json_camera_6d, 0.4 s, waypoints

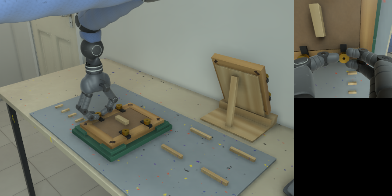R -181 67 1119, 1 90 44, -81 27 -52, 13, tips 0 -20 158, 15 16 160, -15 17 160. Base. Camera 614, -1 -90 -44
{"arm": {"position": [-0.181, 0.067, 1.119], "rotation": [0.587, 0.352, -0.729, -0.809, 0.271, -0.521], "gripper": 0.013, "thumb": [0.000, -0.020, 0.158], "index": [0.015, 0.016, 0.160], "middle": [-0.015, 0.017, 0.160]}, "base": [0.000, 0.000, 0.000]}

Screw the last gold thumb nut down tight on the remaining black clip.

{"arm": {"position": [-0.181, 0.068, 1.118], "rotation": [-0.137, 0.443, -0.886, -0.990, -0.046, 0.130], "gripper": 0.000, "thumb": [0.000, -0.015, 0.156], "index": [0.015, 0.014, 0.159], "middle": [-0.015, 0.012, 0.158]}, "base": [0.000, 0.000, 0.000]}
